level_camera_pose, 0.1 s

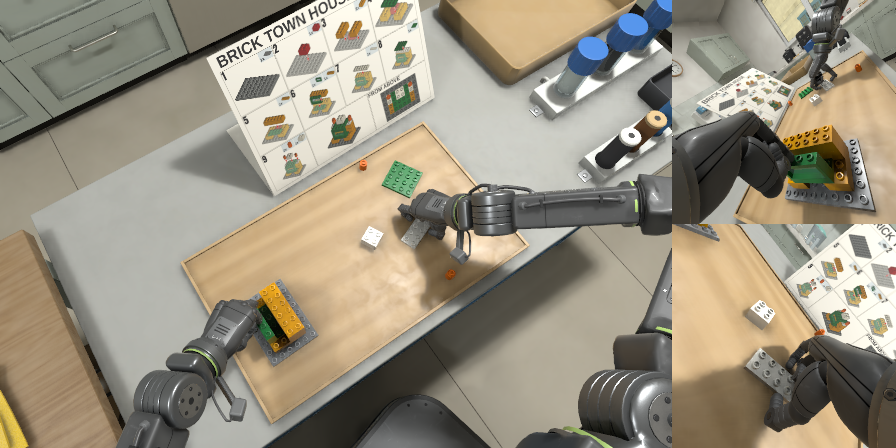R 172 877 351, 0 100 0, -81 0 58, 24, tips 14 14 90, 14 63 92, 6 37 62, -9 34 55, -18 33 49. L -125 793 148, 20 95 26, -37 31 -87, 0, tips 17 -37 67, 15 -41 105, 5 -37 62, -8 -34 55, -19 -32 50. Base. Camera 1733, 1 93 38, 100 -1 0
R543719338500600500419500558024t500500500i500500500m500500500r500500500l500500500 L469698287520595526463531413000t500500500i500500500m500500500r500500500l500500500 B500500500

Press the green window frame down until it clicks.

R543720338500600500419500558019t500503500i500495500 L469696288520595525463531413000i500503499
